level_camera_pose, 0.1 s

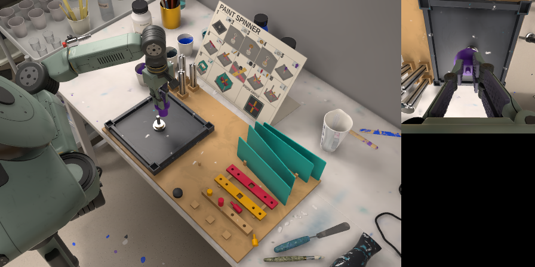R -134 1016 912, 1 100 0, -70 0 -71, 15. Camera 1195, -1 80 61, 100 1 0
R466754478501600500430500429015

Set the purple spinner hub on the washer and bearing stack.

R462756479500600500427500431008
